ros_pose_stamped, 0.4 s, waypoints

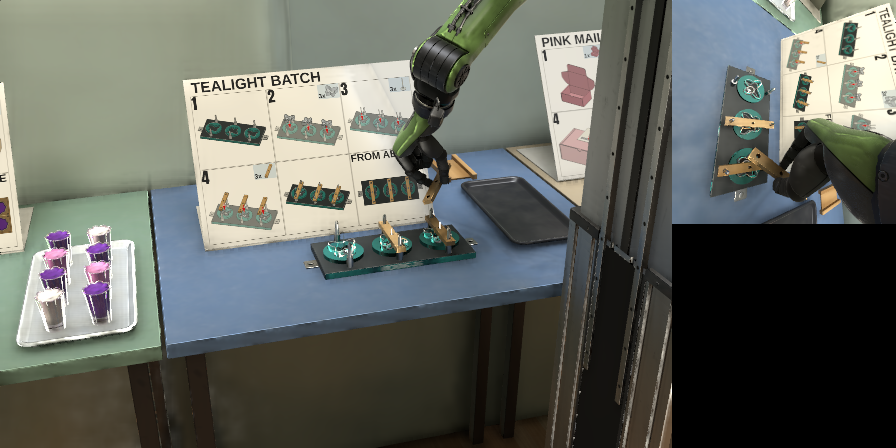R 47 -377 122, -50 -2 -86, 66 -66 -37, 5, tips 15 33 124, 15 61 125, 7 44 71, -10 40 63. Base. Camera 512 788 648, -22 -87 -44, -97 25 -3
pose: {position: {x: 0.0471, y: -0.3775, z: 0.1217}, orientation: {x: -0.878, y: -0.401, z: 0.242, w: 0.099}}
gripper: {position: 0.0049}
thumb: {thumb_x: 0.0148, thumb_y: 0.0328, thumb_z: 0.1243}
index: {index_x: 0.0154, index_y: 0.0614, index_z: 0.1251}
middle: {middle_x: 0.0067, middle_y: 0.0440, middle_z: 0.0714}
ring: {ring_x: -0.0100, ring_y: 0.0403, ring_z: 0.0634}
base: {forward: 0.0000, left: 0.0000, turn_left: 0.000}

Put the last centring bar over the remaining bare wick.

pose: {position: {x: 0.1289, y: -0.3596, z: 0.1205}, orientation: {x: -0.797, y: -0.581, z: 0.150, w: 0.069}}
gripper: {position: 0.0020}
thumb: {thumb_x: 0.0148, thumb_y: 0.0347, thumb_z: 0.1238}
index: {index_x: 0.0154, index_y: 0.0598, index_z: 0.1247}
middle: {middle_x: 0.0066, middle_y: 0.0439, middle_z: 0.0712}
ring: {ring_x: -0.0100, ring_y: 0.0403, ring_z: 0.0633}
